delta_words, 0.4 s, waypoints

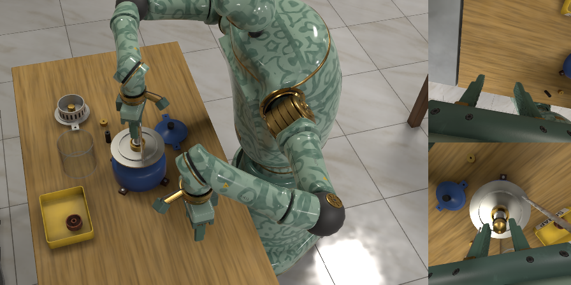R -158 1170 1065, 0 100 1, -14 1 -99, 34. L 9 1091 708, 0 100 1, -31 -1 95, 55. Base. Camera 1361, 4 75 66, 100 -5 0

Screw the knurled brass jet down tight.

R near 1 ccw 49 L right 0 B500500500
